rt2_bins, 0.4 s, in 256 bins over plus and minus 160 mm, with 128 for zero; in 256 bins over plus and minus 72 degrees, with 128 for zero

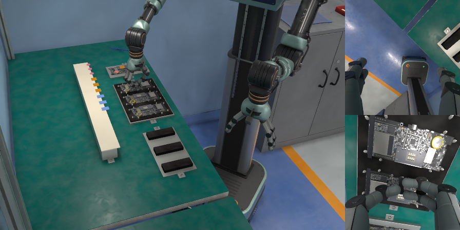R 252 -400 36, 1 0 -100, 91 -41 0, 2, tips 0 -12 130, 12 8 131, -12 8 130. L 513 215 203, 0 0 -100, 0 -100 0, 126, tips 0 75 145, 12 -74 147, -12 -74 147. Base. Camera 1459 432 1004, -70 -37 -61, -49 87 4

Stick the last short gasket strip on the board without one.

0 98 125 115 128 128 107 255 128 128 128 128 128 128 128 128 128 128 128 128 128 128 128 0 128 128 128 128 128 128 128 128 128 128 128 128
